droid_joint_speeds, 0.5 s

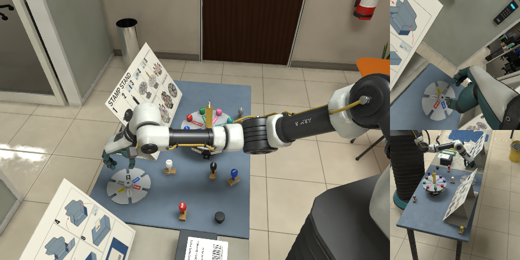R joints 21 36 80 23 -67 19, 525 -514 154, 0 1 -100, 91 -40 0, 41, tips 15 19 124, 24 74 125, 6 75 125, -10 40 66, -21 39 59. Torso joints 445. Base. Camera 463 109 888, -20 -68 -71, -96 29 -1

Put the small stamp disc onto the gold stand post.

[0.09, -0.15, -0.62, -0.10, 0.50, -0.14, 0.57, 0.000, 0.000, 0.000, 0.000, 0.000, 0.000, 0.000, 0.000, 0.000, 0.000, 0.000, 0.000, 0.000, 0.000, 0.000, 0.000, 0.000, 0.000, 0.000]
